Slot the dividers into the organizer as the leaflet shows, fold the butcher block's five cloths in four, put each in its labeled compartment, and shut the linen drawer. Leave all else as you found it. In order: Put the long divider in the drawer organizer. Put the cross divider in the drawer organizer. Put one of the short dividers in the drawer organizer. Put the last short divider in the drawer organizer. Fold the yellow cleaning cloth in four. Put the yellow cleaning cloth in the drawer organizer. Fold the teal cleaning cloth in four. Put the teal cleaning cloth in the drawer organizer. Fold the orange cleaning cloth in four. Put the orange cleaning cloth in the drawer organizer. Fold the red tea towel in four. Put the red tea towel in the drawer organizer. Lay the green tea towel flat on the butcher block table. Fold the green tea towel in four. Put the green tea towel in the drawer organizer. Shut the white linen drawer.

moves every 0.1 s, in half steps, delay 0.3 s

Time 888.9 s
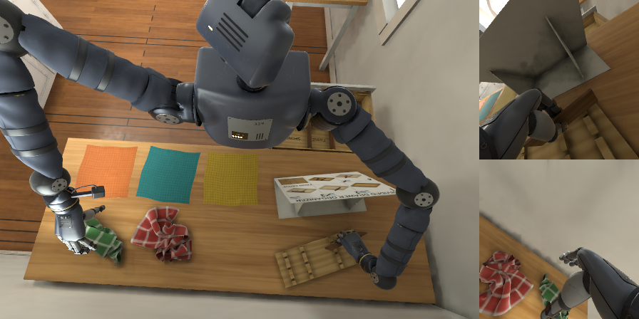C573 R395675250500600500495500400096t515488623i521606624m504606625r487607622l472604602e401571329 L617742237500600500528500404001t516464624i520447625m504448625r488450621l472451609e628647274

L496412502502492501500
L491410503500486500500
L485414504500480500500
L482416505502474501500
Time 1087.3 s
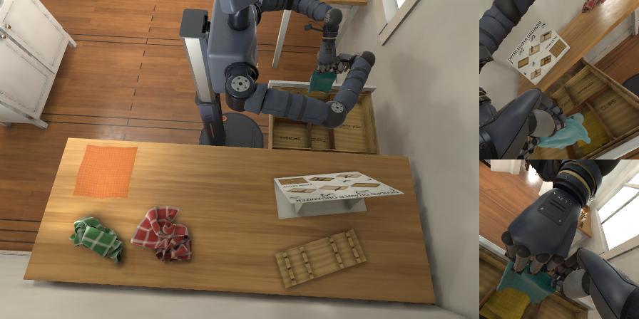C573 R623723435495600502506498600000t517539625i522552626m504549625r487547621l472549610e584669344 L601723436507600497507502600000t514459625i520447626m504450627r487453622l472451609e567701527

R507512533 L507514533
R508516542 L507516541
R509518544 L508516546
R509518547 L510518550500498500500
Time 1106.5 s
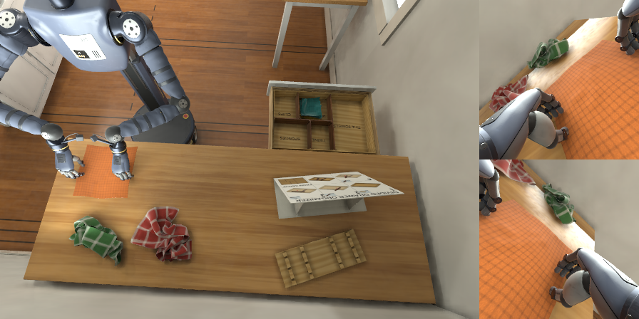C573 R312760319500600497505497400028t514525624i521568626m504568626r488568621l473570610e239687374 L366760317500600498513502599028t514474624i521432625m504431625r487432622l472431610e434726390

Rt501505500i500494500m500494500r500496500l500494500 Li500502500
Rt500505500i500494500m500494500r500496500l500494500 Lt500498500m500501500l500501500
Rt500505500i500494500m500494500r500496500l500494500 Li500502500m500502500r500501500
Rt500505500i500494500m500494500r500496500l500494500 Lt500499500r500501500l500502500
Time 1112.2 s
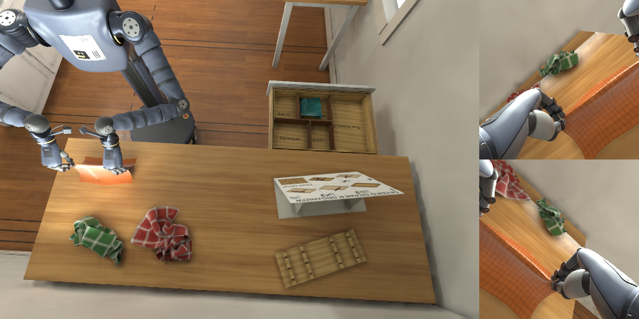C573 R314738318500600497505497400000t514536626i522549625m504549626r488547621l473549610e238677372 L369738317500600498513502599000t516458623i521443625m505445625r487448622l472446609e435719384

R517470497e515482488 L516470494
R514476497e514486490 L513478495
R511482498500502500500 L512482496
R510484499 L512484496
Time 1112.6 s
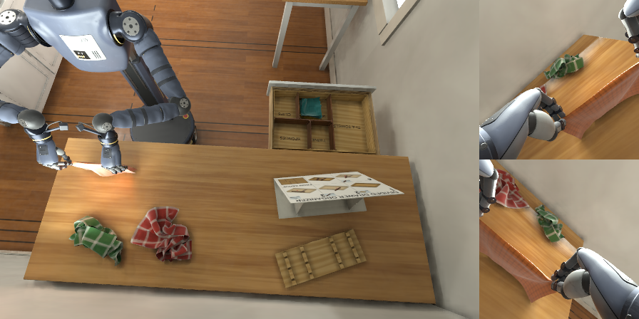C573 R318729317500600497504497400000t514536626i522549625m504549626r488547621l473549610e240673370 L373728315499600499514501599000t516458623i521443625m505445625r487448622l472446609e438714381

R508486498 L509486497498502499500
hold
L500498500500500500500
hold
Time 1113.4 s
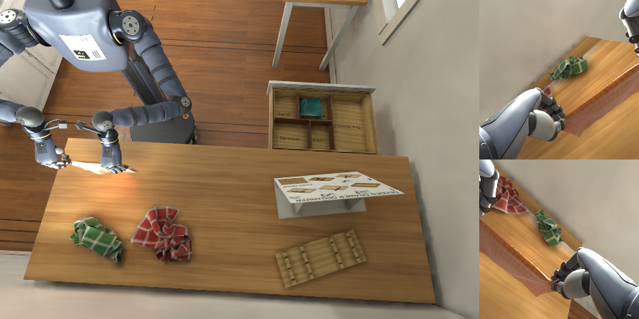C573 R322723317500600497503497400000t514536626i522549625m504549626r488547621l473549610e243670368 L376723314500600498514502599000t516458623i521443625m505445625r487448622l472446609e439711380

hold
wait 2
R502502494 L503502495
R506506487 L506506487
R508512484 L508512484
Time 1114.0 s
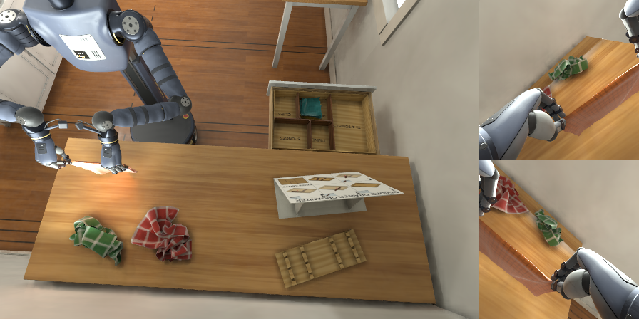C573 R322723317500600497503497400000t514536626i522549625m504549626r488547621l473549610e243670368 L376723314500600498514502599000t516458623i521443625m505445625r487448622l472446609e439711380

R509516487 L509516487
R506520494 L509522494
R507526504 L507526504
R505530518 L505528518
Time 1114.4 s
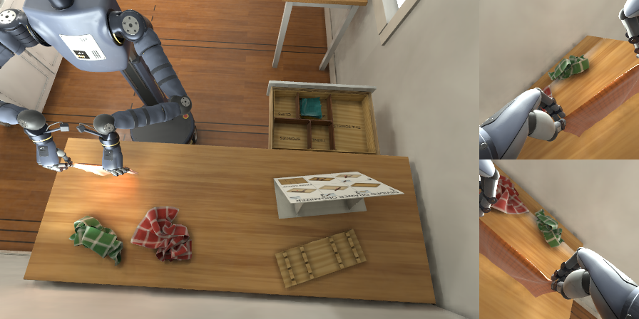C573 R323726314500600497503497400000t514536625i522549625m504549626r488547621l473549610e245671366 L377726311500600499514501599000t516458623i521443625m505445625r487448622l472446609e440712380

R503530528 L503530528
R503528536e495510504 L503528536
R502526537 L500526539
R500524539 L502524540
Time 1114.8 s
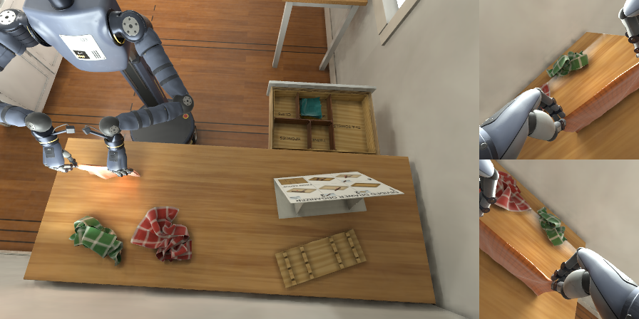C573 R324731316500600497503497400000t514536625i522549625m504549626r488547621l473549610e246674366 L379731313500600499514502599000t516458623i521443625m505445625r487448622l472446609e441714383

R501524542 L503524538
R500526539 L502524537
R502528537 L502528537
R501530534 L503530536
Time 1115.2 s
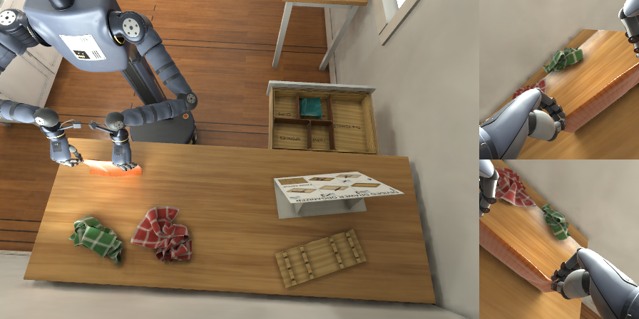C573 R324737324500600496503496400000t514536625i522549625m504549626r488547621l473549610e245677367 L379736321500600498514502599000t516458623i521443625m505445625r487448622l472446609e444718389

R501530534 L503530536
R501532534e503516502 L503532536
R501532534e502512501 L501532534
R502532533 L502532533
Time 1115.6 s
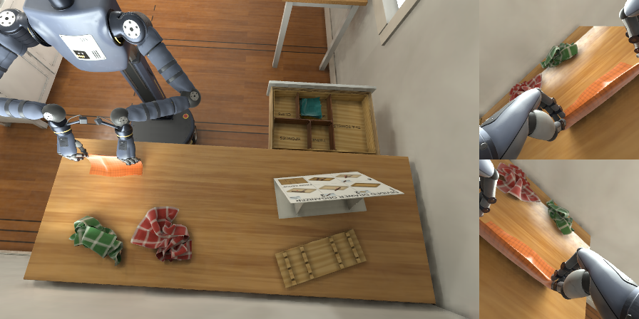C573 R325743331500600496503496400000t514536625i522549625m504549626r488547621l473549610e244681368 L379742329500600498514502599000t516458623i521443625m505445625r487448622l472446609e447721395

R503534531 L502534530
R502532526 L502532526
R500528522 L502528523
R500522517 L500522517
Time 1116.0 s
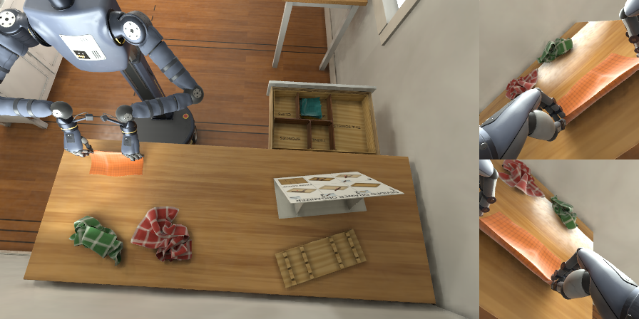C573 R325750339500600496503496400000t514536625i522549625m504549626r488547621l473549610e245685369 L380749336500600498514502599000t516458623i521443625m505445625r487448622l472446609e450723401

R500518514 L501518513
R499514512 L502514511e509498508
R501512510 L501510510
L499506504
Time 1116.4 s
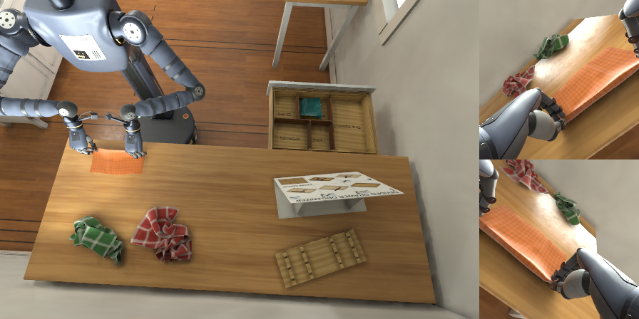C573 R325755343500600497503497400000t514536625i522549625m504549626r488547621l473549610e245689370 L380755340500600498514502599000t516458623i521443625m505445625r487448622l472446609e451725406

hold
hold
hold
R499500502t502517494i498494497m500497498r499502501l499502500 Lt500493498i500505498m500501499r500499500l500499500
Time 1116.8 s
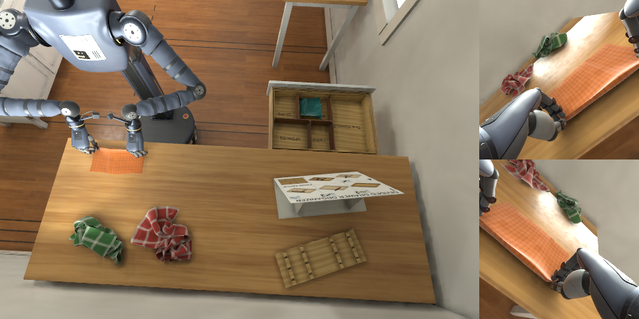C573 R326757345500600497503497400000t514536625i522549625m504549626r488547621l473549610e246691370 L380757342500600498514502599000t516458623i521443625m505445625r487448622l472446609e452725408

Rt501506497i499504500m499506499r499509501l498510501 L501500503t500503500i500498499m499495500r500492500l499493500
R499502504t501493499i499515501m499517500r499521502l498516501 L501500506t499513501i500490500m499488500r500484500l499489500
R500502507t501489499i500520501m500515500r500516500l500521500 L500500507t499517502i500488501m500487501r500488500l500488500
R501500510t501486500i500518499m500514500r501509499l501514499 L501500510t499515502i500490501r500491500l500491500
R502498511t500492500i500510499m500508500r501506499 L501500510r500495500l501492500
R502494511 L501496510t500503500
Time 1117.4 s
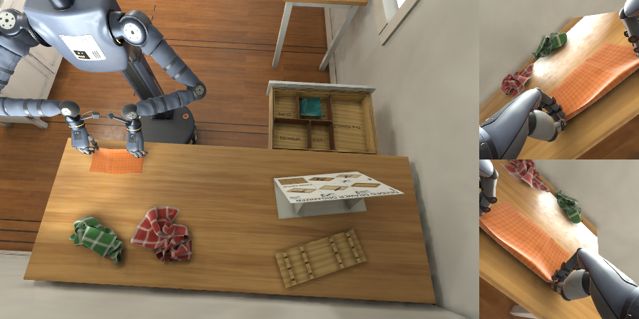C573 R325757345500600497503497400002t514537624i521552626m504555625r487556623l471558610e245691370 L380757342500600498514502599006t516461623i521441624m504440625r487441622l472440609e452725408

R501490510m500502500 L501490510
R500484507 L502484508
R499480504 L501478506
R501474503e499482494 L499472502
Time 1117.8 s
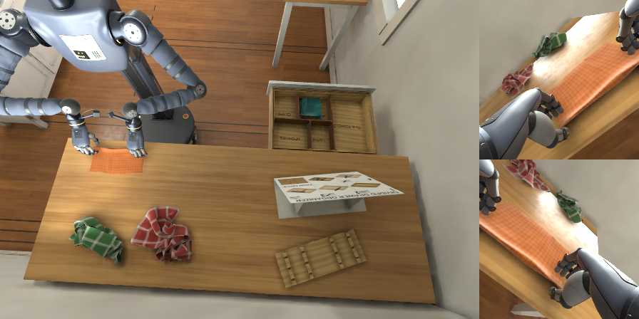C573 R326757347500600497503497400030t515524624i521569625m504569625r488569622l472571609e246692370 L380757344500600498514502599030t515476625i521431625m504431626r487431622l473429610e453725409

R499470502e500476493 L499472502
R500480500e501486496 L499482502
hold
hold
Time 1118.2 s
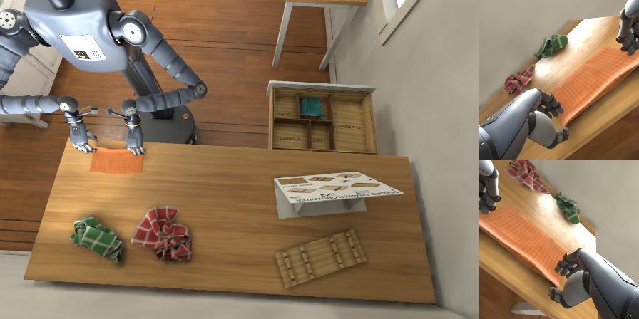C573 R326752348500600496503496400031t515524624i521570625m504570625r488570622l472572609e245688369 L380752346500600498514502599030t515476624i521431625m504431626r487430622l473428610e453724408

hold
R500498493500494500500 L498498499500506500500
R500496486501486498500 L498496499500514500500
R497494479501480498500 L497496498498518499500
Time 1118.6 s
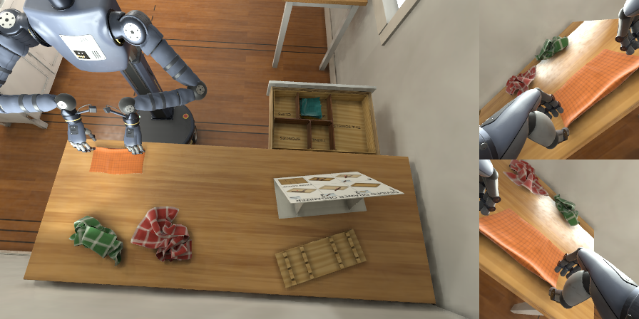C573 R326750348500600497503497400031t515524624i521570625m504570625r488570622l472572609e245688369 L380750346500600498514502599030t515476624i521431625m504431626r487430622l473428610e453724407

R498494474501476498500 L494496498498522499500
R498494470503472499500 L494494498501526498500
R498492467504468498500 L494494498501528498500
R497490464502468497500 L494494498499530497500
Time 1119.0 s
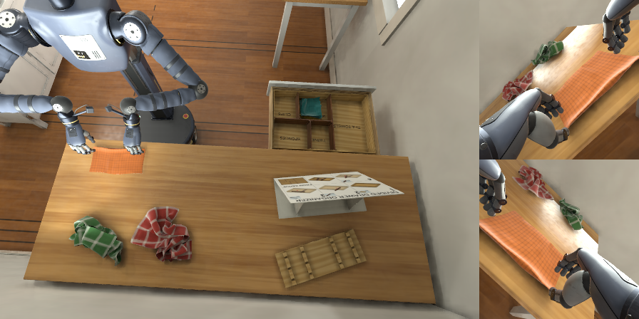C573 R326749345501600497514497401031t515524624i521570625m504570625r488570622l472572609e242686371 L379749345500600498524502597030t515476624i521431625m504431626r487430622l473428610e455722407

R497492464502468497500e486468507 L494494498498530499500
R497492464501466498500 L494492498498530499500
R497490464501466498500 L494494498499532497500
R499492466504466498500 L494494498499532497500
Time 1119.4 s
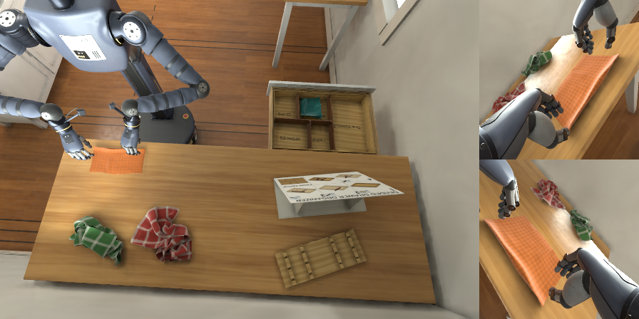C573 R325748338502600500537499407031t515524624i521570625m504570625r488570622l472572609e237681373 L378748345502600498544501590030t515476624i521431625m504431626r487430622l473428610e457719406

R501492467504468498500 L492494497500530500500
R506494470501468498500 L492492497500530500500
R512496475499466497500 L492494497499530497500
R519498482499466497500 L491496496499530497500
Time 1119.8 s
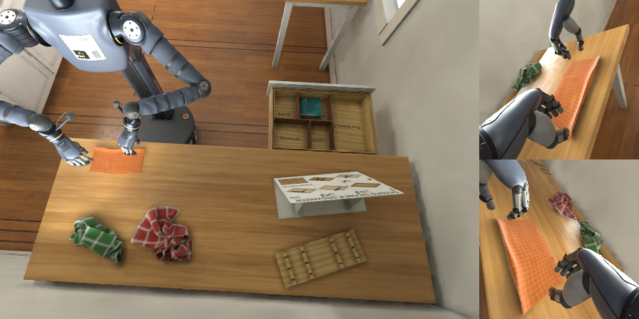C573 R325746330503600503559501419031t515524624i521570625m504570625r488570622l472572609e236674373 L377747345503600497564501577030t515476624i521431625m504431626r487430622l473428610e460715404

R524500485500466500500 L485498497500530500500
R526500486500466500500 L479498498499530502500
R528502487500466500500e530492477 L475500498499530502500
R528502487498468499500 L473500497500530500500
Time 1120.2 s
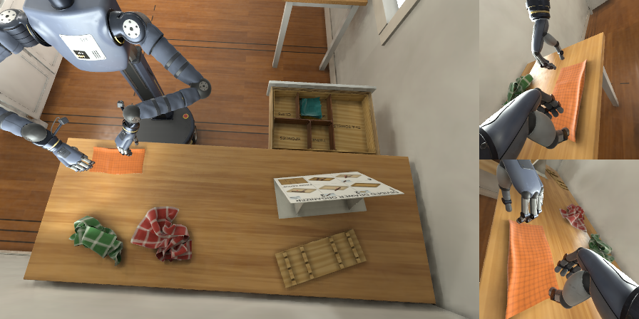C573 R328746326504600504577500436031t515524624i521570625m504570625r488570622l472572609e239669371 L375746344503600496580500561030t515476624i521431625m504431626r487430622l473428610e460712401

R528500487498468499500 L472502495500530500500
R527502489500466500500 L471502497499530502500
R527502489500466500500 L471502497499530502500
R528502487499466497500 L471502497499530502500
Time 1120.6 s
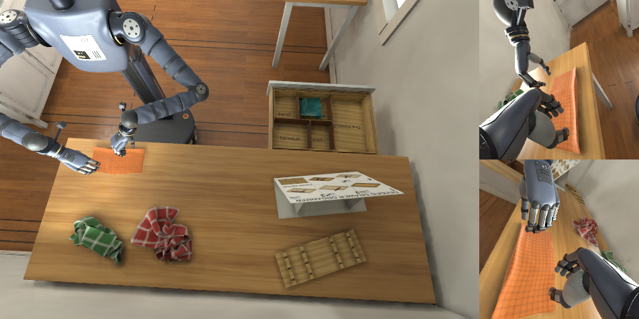C573 R335746322503600504591499459031t515524624i521570625m504570625r488570622l472572609e246670366 L369746343502600495592501539030t515476624i521431625m504431626r487430622l473428610e456712395

R528502487499466497500 L472502495497530501500
R528504490500468500500 L473502497498530499500
R530506491500472500500 L472504498500526500500
R532512495498480499500e542514485 L473508497500520500500
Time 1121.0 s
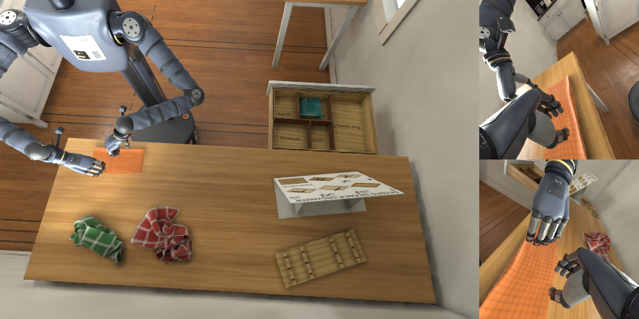C573 R340746320502600505598499480031t515524624i521570625m504570625r488570622l472572609e251675363 L363746342499600494598502520030t515476624i521431625m504431626r487430622l473428610e453712391

R532514495498488499500 L476514496500514500500
R530516498 L481516497
R526516501500498500500 L482516498499502502500
R523514501 L484516499499502502500
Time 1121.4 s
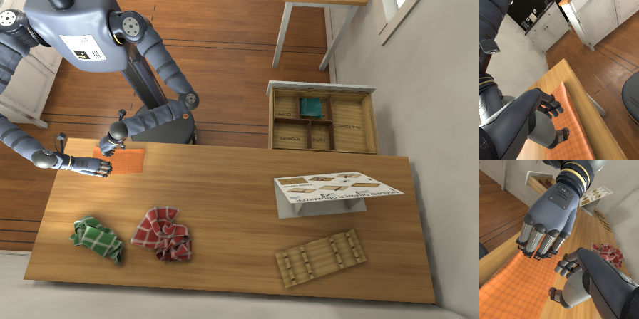C573 R347748318502600505600498498031t515524624i521570625m504570625r488570622l472572609e260680360 L357748342499600493600501502030t515476624i521431625m504431626r487430622l473428610e447712386

R519512501 L487516498
R511508502
hold
L500500500
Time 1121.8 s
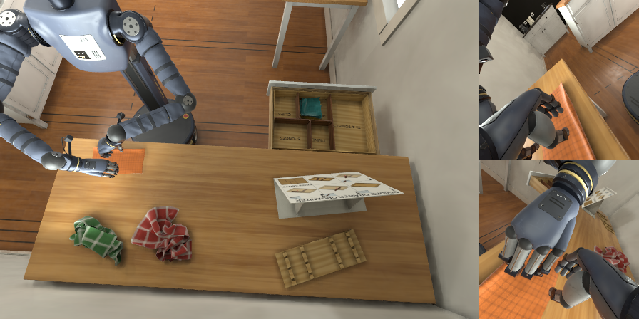C573 R352751318502600505600498500031t515524624i521570625m504570625r488570622l472572609e266683358 L354751341498600493600502499030t515476624i521431625m504431626r487430622l473428610e444714385

R500500500
R500502500 L499502502
R499510502500498500500 L498508503500498500500
R499518502500496500500 L495518504500496500500
R499524504500496500500 L495524504500494500500
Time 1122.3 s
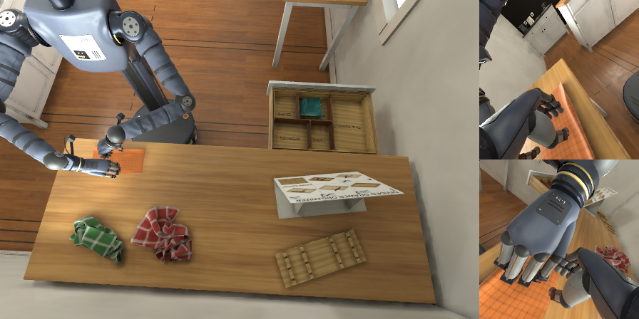C573 R353752318502600505600498500031t515524624i521570625m504570625r488570622l472572609e267683358 L353752341498600493600502500030t515476624i521431625m504431626r487430622l473428610e443715385

R499526504500496500500 L498526503
R501522503 L498522503500498500500
R500516500 L499518502
R500512500 L500512500
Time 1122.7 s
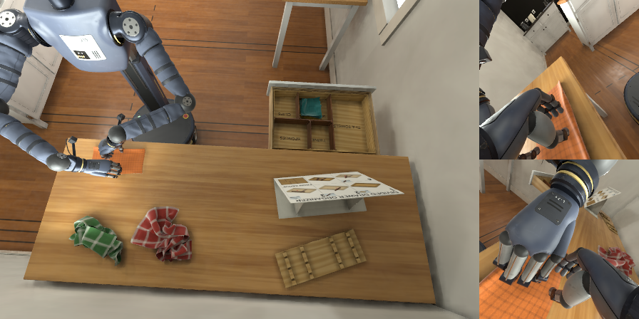C573 R353756319502600505600498502031t515524624i521570625m504570625r488570622l472572609e268686359 L352756341498600493600502503030t515476624i521431625m504431626r487430622l473428610e442716386

R500510500 L500510500
Rt500501500
hold
hold
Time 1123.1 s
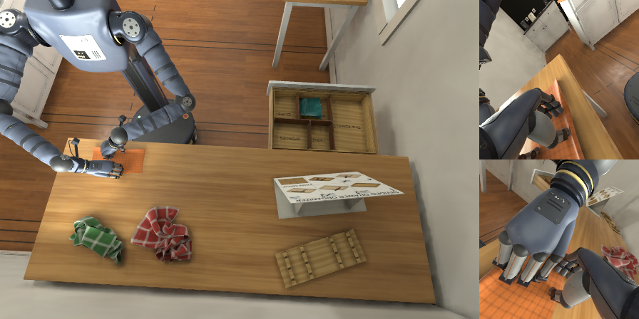C573 R353760319502600505600498503031t515523624i521570625m504570625r488570622l472572609e269688359 L352759342498600493600502503030t515476624i521431625m504431626r487430622l473428610e442718387

Rt500505500i500496500m500496500r500495500l500496500 Lt500495500i500503500m500505499r500505500l500504500
Ri500495500m500495500r500494500l500495500 Li500504500m500506500l500505500
Rt500505500i500495500r500494500l500495500 Lt500494500i500504500r500506500
Rt500505500i500495500m500495500r500494500l500494500 L503506499t501495500i500505500m500505500r500506500l500505500
Rt500505500i500495500m500495500r500494500l500494500 Lt501495500i500505500m500506500r500506500l500506500
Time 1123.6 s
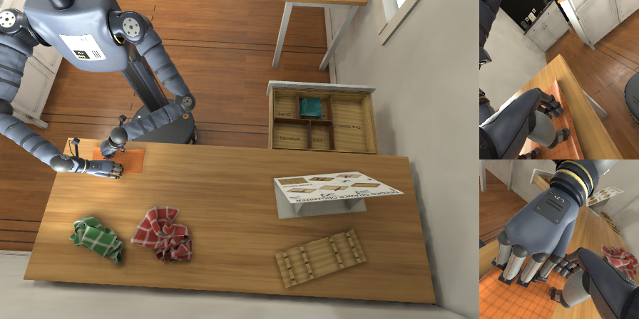C573 R353760319502600505600498503027t515525624i521568625m504568625r488568622l472570609e269688359 L352759342498600493600502503027t514475624i521432625m504433625r487433622l473430610e442718387

Rt500505500i500495500m500495500r500494500l500494500 Li500505500r500506500l500506500
Rt500505500i500495500m500495500r500494499l500494500 Lt500495500i500505500m500505500r500506500l500506500
Rt500505500i500494500m500495500r500494499l500494500 Lt500495500i500506500m500506500r500506500l500506500
Rt500506500i500494500m500495500r500494500l500494500 Lt500495500i500506500r500506500l500506500
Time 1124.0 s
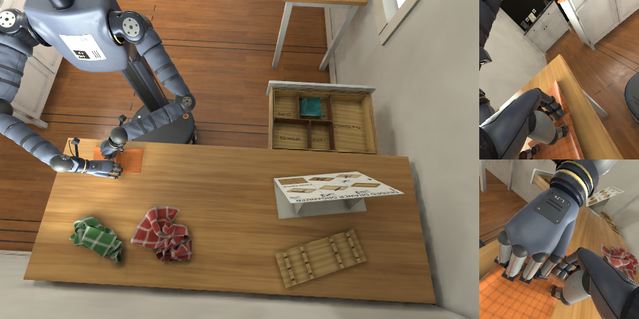C573 R353759319502600505600498503017t515530625i521561626m504562625r488560622l472562609e269688359 L352759342498600493600503503016t515469624i521437626m504440626r487440622l473437610e442718387

Rt500506500i500494500m500495500l500494500 Lt500494500i500506500m500506500r500506500l500506500
Rt500506500i500494500m500495500r500495500l500494500 Lt500494500i500507500m500506500r500506500l500506500
R498506499t500507500i500493499m500495500r500495500l501495500 Lt500493499i500507499m500506499r500505499l500506499
Rt500507499i500493498m500495500 Lt501492499i501508498m500505499
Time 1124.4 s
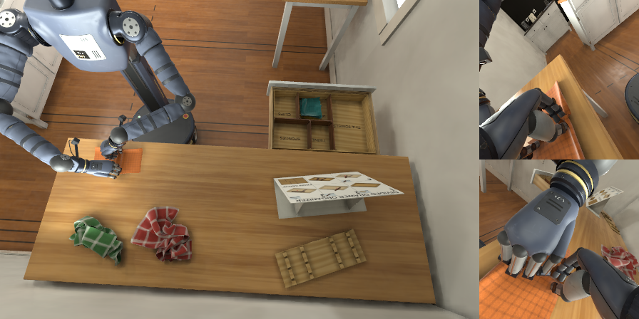C573 R353759319502600505600498503004t515535625i521555626m504555625r488552622l472554610e269688359 L352759342498600493600503503005t515465625i521443626m504447626r487448622l473445610e442718387

Rt500506499m500494500 Lt501492498i500505499m500502499
Rt500508498i499494498m500499499 Lt501488496i500507498m500503498
Rt500513496i498492497m501498498 Lt502483494i499509496m500505497
Rt501517494i498489496m501497497
